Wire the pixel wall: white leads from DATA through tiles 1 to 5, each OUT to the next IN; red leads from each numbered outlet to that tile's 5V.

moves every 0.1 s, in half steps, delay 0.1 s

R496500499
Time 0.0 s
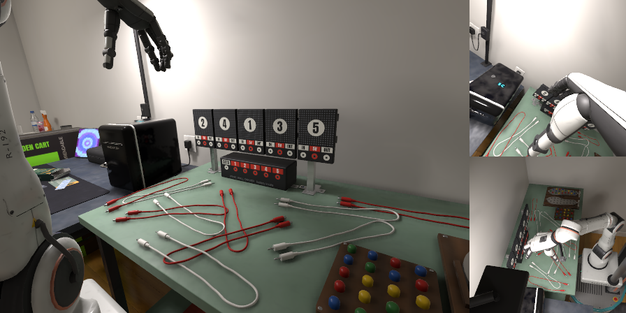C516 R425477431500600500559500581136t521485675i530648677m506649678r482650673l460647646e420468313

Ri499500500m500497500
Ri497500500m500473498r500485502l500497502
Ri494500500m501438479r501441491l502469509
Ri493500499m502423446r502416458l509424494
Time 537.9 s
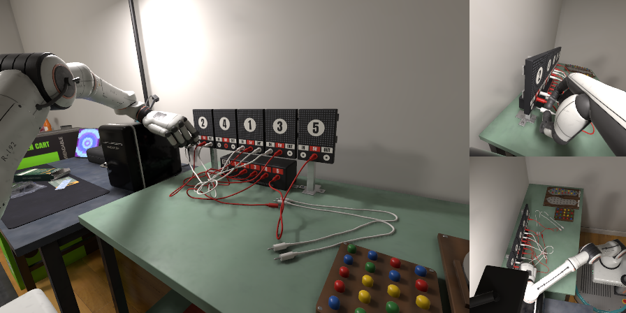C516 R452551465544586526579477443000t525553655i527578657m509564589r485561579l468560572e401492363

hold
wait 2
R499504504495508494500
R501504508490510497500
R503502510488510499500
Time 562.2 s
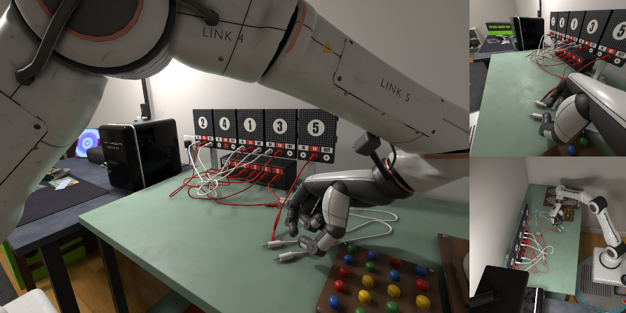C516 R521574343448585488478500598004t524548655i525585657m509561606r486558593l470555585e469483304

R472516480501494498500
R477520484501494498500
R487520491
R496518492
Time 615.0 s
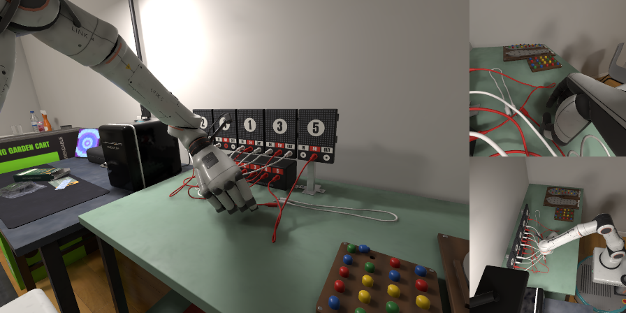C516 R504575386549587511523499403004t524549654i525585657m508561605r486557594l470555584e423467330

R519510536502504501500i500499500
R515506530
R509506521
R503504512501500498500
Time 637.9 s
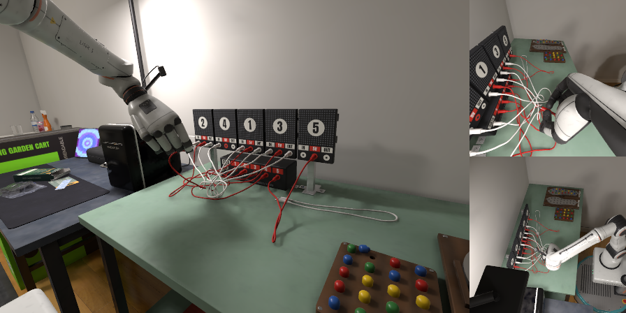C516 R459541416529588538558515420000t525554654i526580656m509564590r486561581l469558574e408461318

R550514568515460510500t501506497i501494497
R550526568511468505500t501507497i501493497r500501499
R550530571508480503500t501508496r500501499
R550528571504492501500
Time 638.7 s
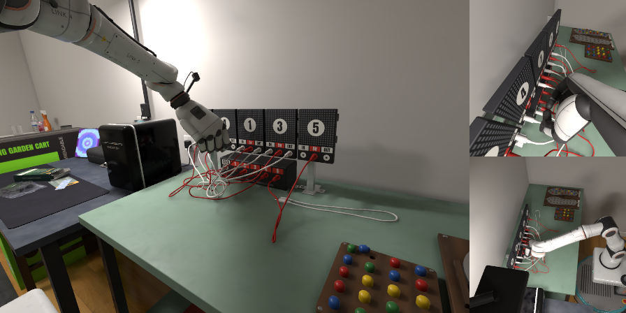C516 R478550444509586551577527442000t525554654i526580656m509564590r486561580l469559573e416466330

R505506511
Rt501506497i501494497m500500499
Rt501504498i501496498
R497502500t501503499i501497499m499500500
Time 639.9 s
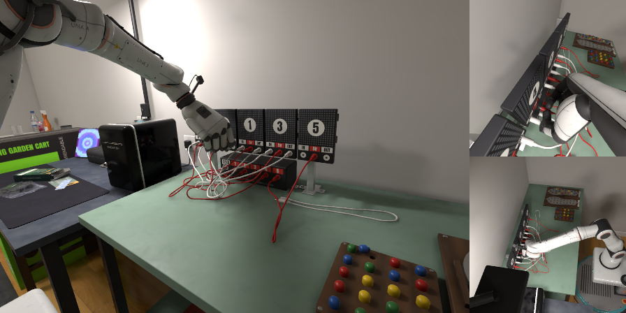C516 R481551447508589545579522443000t526554655i526580656m509564591r486561581l469559573e418470336

hold
hold
hold
R499502502498500499500
R500502503
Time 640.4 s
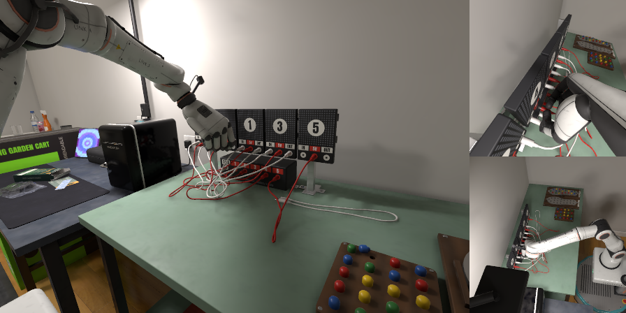C516 R481551447508590543580521443000t526554655i526580656m509564591r486561581l469559573e419470338

R501504506498500499500
R502502504498500499500
R501500506
R499496504
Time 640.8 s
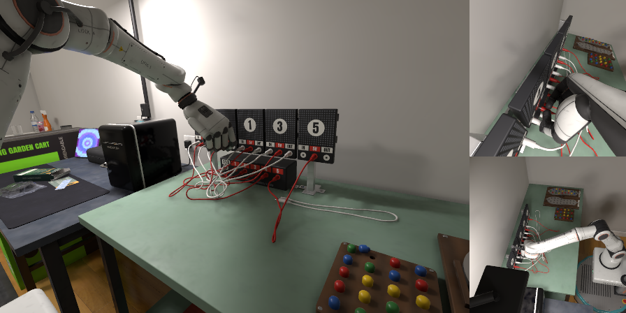C516 R482551448508590542580519443000t526554655i526580656m509564591r486561581l469559573e419471339

hold
Rt501504498i500497498
R499502502r500499500
hold
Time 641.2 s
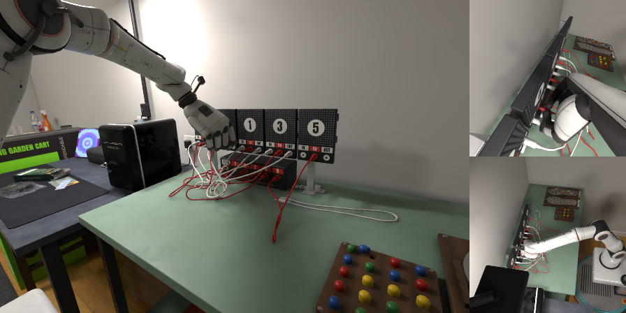C516 R482550448508590542580519443000t525554655i526580656m509564591r486561581l469559573e419472339

R499502502
R499500502
Ri501496498r500501499
Rt501506497i501495498m500500499l500501499
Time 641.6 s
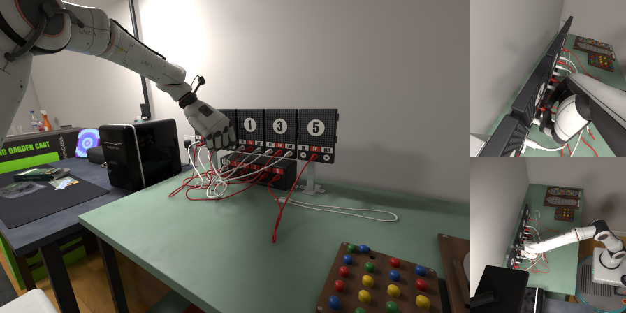C516 R482550448508590542580519443000t525554654i526580656m509564591r486560581l469558573e419472340

hold
Rt502507496i501494497r499501499
Rt502510495i502491495r499500500
Rt503517491i503485491m500500501l501499501
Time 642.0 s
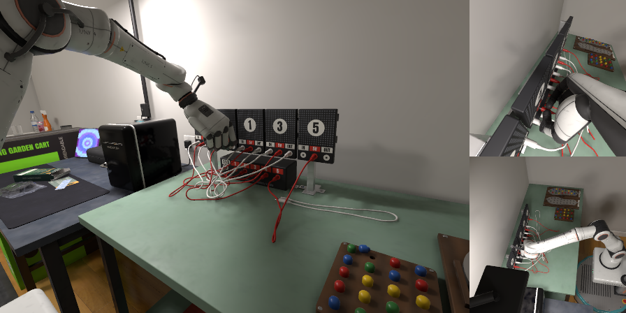C516 R482550448508590542580519443000t525554654i526580656m509564590r486561580l469559573e419472340

Rt504521488i504481488
Ri504480488m500500499l501500500
Rt503522488m500500499r500501499
hold
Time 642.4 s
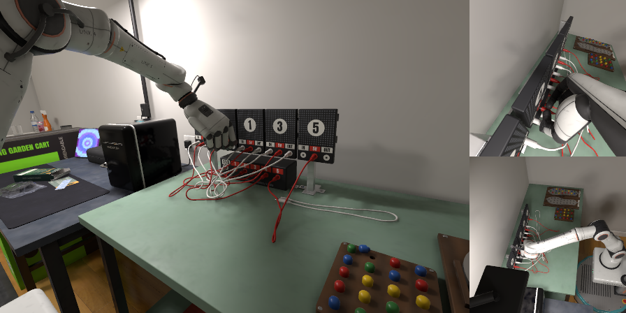C516 R482550448508590542580519443000t526554654i526580656m509564590r485561580l469559573e419472340

R499500502
R500500503
hold
R500500503
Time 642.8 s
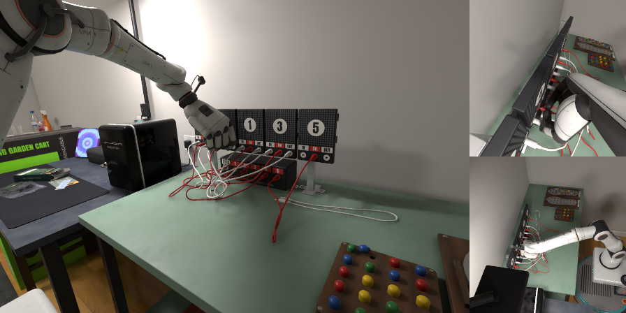C516 R482550449508590542580519443000t525555655i526580656m509564589r486561580l469559573e419472340

R501500506
hold
hold
R500498503
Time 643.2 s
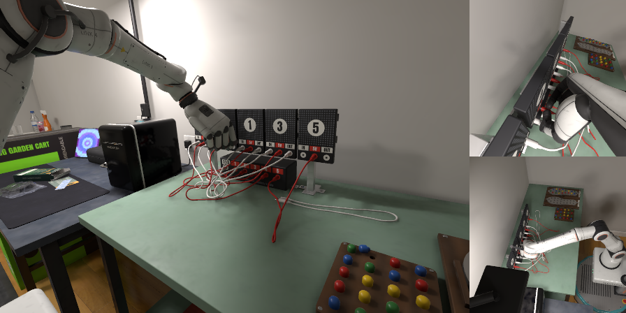C516 R482551449508590542580519443000t525555655i526580656m509564589r486561580l469559573e419472340

hold
hold
R501500506t504524485i505477485
R503498507t505526484i506475484r500500499
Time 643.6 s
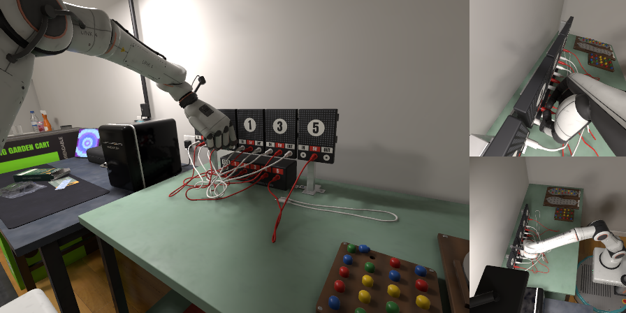C516 R482550449508590542580519443000t525555655i526580656m509564589r486561580l469559573e419472340

R504498508t505528483i506474483
R505498511
R503498512
R505498513
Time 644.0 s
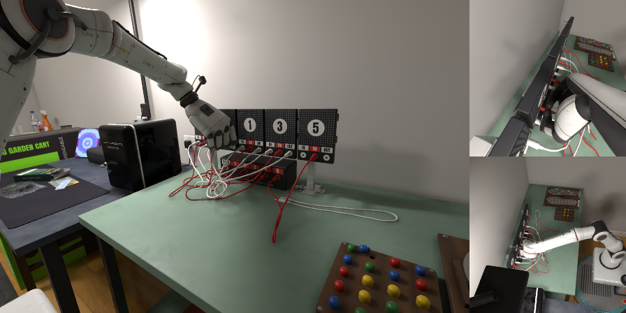C516 R483550450508590542580519443000t525556655i526581657m509564589r486561580l469559573e420473341

R505496511
R505496513
R507494515
Rt505526483i506473482
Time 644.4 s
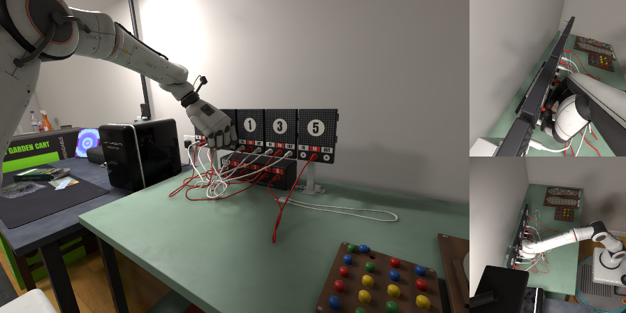C516 R483550451508591542579519442000t524556654i526581657m509564589r486561580l469559573e420474342

R505496513
hold
hold
R503496507
R499498504
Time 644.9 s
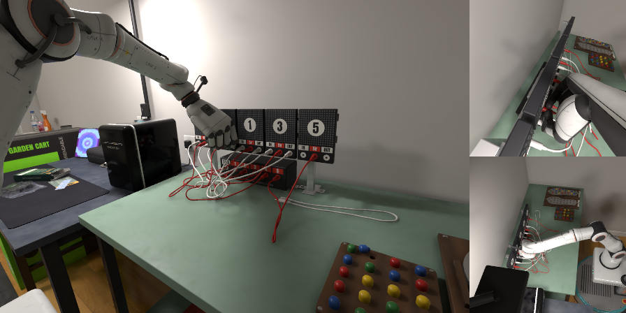C516 R483550451508590542579520442000t522556654i526581657m509564589r486561580l469559573e420474343

R497500500
R496500499
R497500500
R501500506
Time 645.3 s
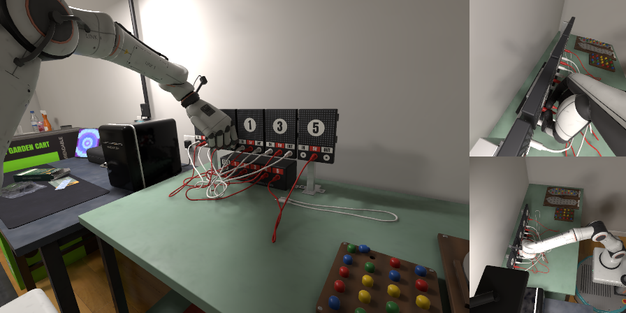C516 R483550451508590542580519443000t522556654i526581657m509564589r486561580l469559573e420473342

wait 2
Rt505520488i505479487
Rt502507496i502492496
Rt500499500i500501500
Rt500498500
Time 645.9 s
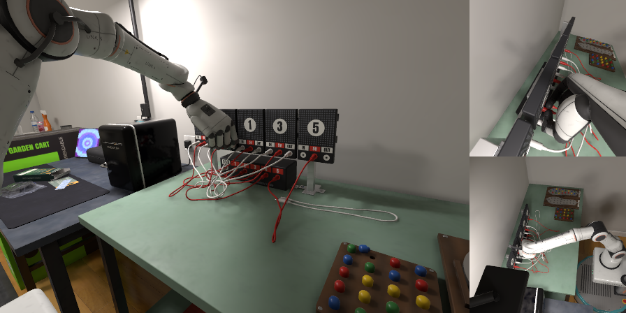C516 R483550451508590542580519443000t522556654i526581657m509564589r486561580l469559573e420474342

Rt500498500i499502500
Rt500497500i499503500
hold
Ri500502500
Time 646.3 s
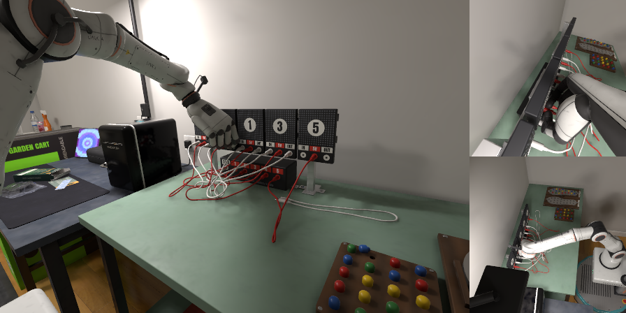C516 R484550452508590542580519443000t521554654i525583657m509564589r486561580l469559573e420474342

Rt501498500i500499499m500499506r500500504l500500503
Rt502498500m500499508r500499506l500499505
Rm500500508r500498505l502496506
Rm500500504r500497508l501497507
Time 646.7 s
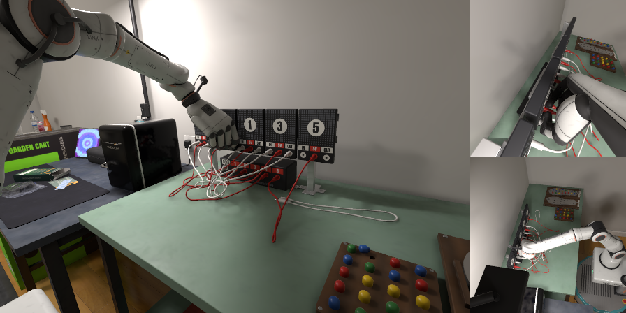C516 R484550452508590542580519443001t522551654i525584657m509563595r486561583l469559575e420474342

Rt501500501m500500503r500499505l500500504
R495498497m499500503r500501504l500501504
R492492494t501500500i500499500m499500503r500500503l501500502
R488482486m500500503l501499503
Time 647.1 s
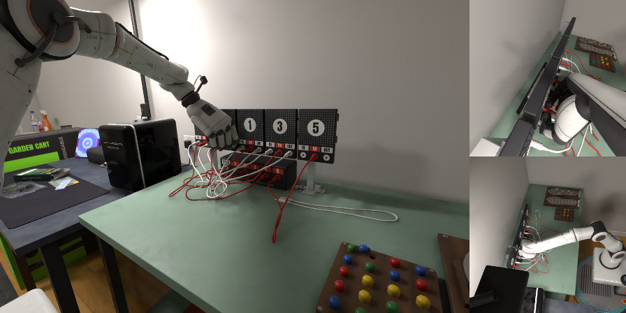C516 R483550451508590542580519443001t524551655i525584657m509562600r486559591l469557582e420473342

R482476477m500500503
R476470465500498497500m500500503r500499501
R473470451499494494500m500500503r500499501
R485474432498484489500
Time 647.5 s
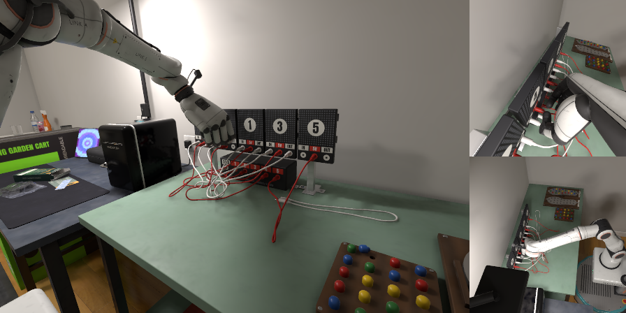C516 R480544445509590542581518444001t524551654i525584657m509562603r486558593l470556585e418470336

R499484418497474480500m500500502
R516494413499466474500
R526504413501460471500
R535512410503458472500
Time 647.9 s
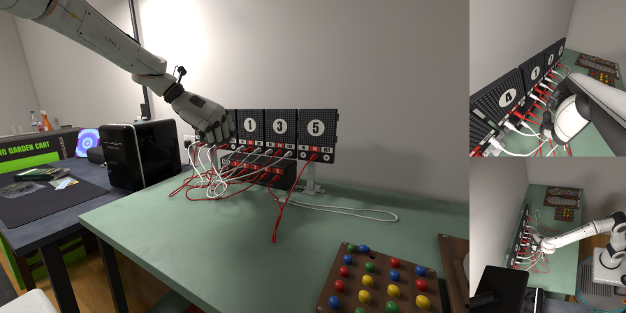C516 R481541430513589544591507460001t524551654i525584657m509562605r486557593l470556585e413460315

R538514409504460474500
R544516411505462476500
R548520416504466481500
R552522424503470485500
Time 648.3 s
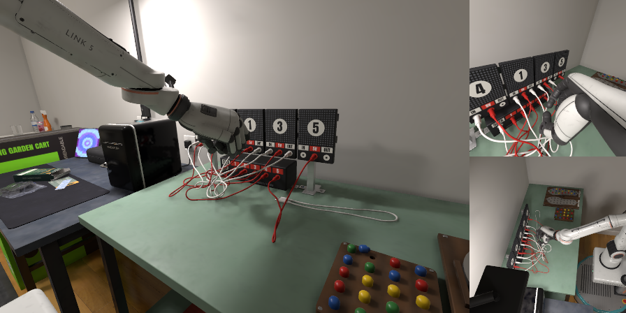C516 R491544409513584552599488494001t524551654i525583657m509562605r486557594l470556585e407457291

R556524429502472487500
R561526435501472491500
R568528440500472497500
R574528448497472500500
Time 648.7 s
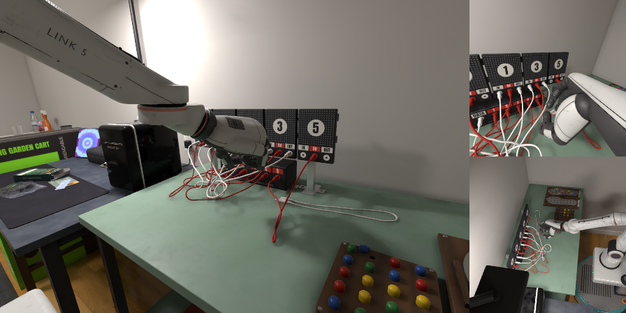C516 R501548396508583556597482514001t524551654i525583657m509562605r486557594l470556585e400458285

R580530454496472502500
R585532460495468507500
R588534467494464508500
R587536471493460510500
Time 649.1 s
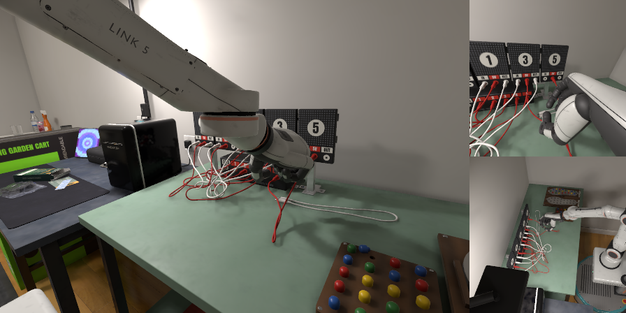C516 R519556385489584553590486541001t524550654i525583657m509562605r486557594l470556585e412457295

R581534477494458508500
R576534483492458504500
R574534489492456501500
R573536494491456499500
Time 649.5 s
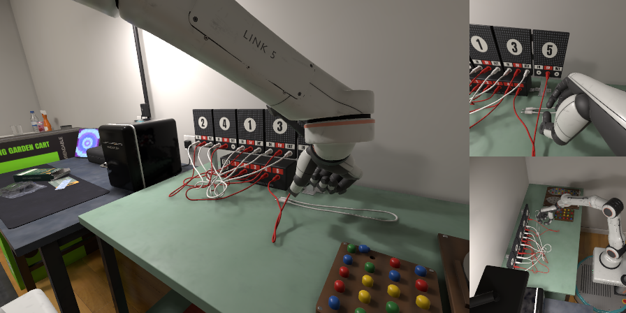C516 R536563379469586540573495568001t524550654i525583657m509562605r486557594l470556585e440464302

R570536496491458496500
R560534501490460493500
R543524501492472494500
R523514502495484494500
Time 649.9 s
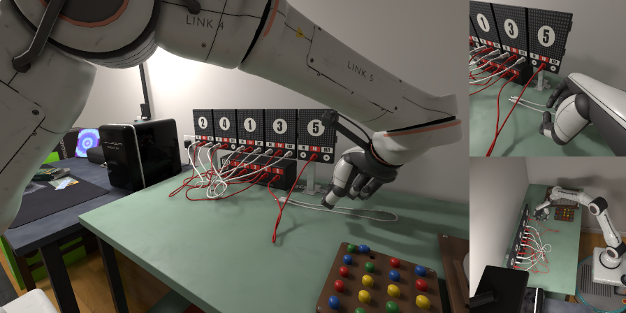C516 R550571377460589522548499588001t524551654i525583657m509562605r486557594l470556585e465480308

R507504500498494496500
hold
R497500500
hold
